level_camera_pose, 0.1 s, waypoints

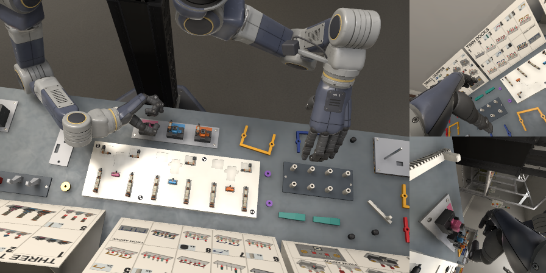R -94 928 403, 85 49 -17, 21 -1 98, 19, tips 17 23 107, 17 70 108, 6 44 74, -10 41 64, -22 39 58. L 245 725 291, 0 100 0, 12 0 99, 96, tips 15 12 123, 21 -106 124, 4 -106 125, -13 -107 122, -28 -104 102. Base. Camera 1006, 2 93 36, 100 -2 0
R476732351585549483521499598019t500500500i500500500m500500500r500500500l500500500 L561681323500600500512500599096t500500500i500500500m500500500r500500500l500500500 B500500500

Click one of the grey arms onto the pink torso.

R483727346583555491523481595019i500500501r500500501l501500502
